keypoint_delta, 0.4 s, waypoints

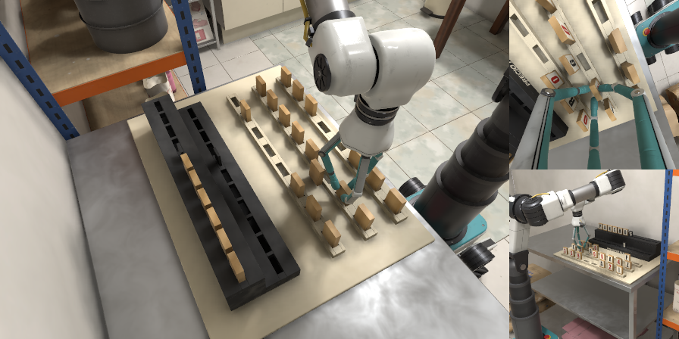R 151 571 357, -6 100 -3, 84 3 -55, 19, tips 0 -15 200, 14 8 200, -14 8 199. Base. Camera 1457, -4 81 58, 100 5 0

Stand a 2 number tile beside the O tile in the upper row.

R499502500505499496495499502t500501500i498500500m506497500 B500500500
